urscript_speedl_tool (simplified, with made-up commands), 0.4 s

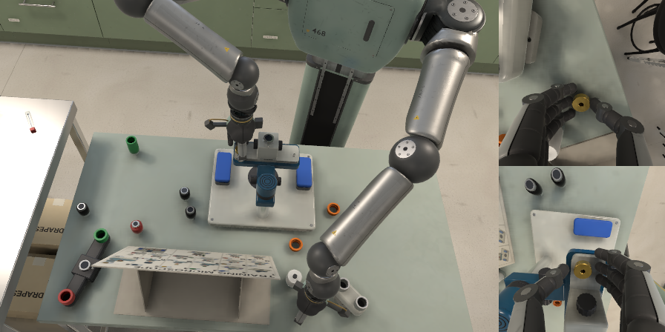R 20 995 696, 0 100 0, -13 0 99, 39, tips 0 -29 145, 23 28 147, 0 28 147, -23 29 147. L 209 1164 293, -1 100 0, -54 0 -84, 23, tips 0 20 144, 23 -17 146, 0 -20 147, -23 -16 146. Base. Camera 1182, 4 84 54, 100 -5 0

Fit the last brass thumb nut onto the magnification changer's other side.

right: speedl(in_tool([0.000, 0.000, 0.000, 0.00, 0.00, 0.00]), a=5)
right: rq_move(175)
right: set_thumb([0.000, 0.000, 0.000])
right: set_index([0.000, 0.000, 0.000])
right: set_middle([0.000, 0.000, 0.000])
right: set_ring([0.000, 0.000, 0.000])
left: speedl(in_tool([-0.026, -0.033, -0.088, 0.01, 0.00, -0.04]), a=5)
left: rq_move(239)
left: set_thumb([0.000, 0.000, 0.000])
left: set_index([0.000, 0.000, 0.000])
left: set_middle([0.000, 0.000, 0.000])
left: set_ring([0.000, 0.000, 0.000])
set_base([0.000, 0.000, 0.000])
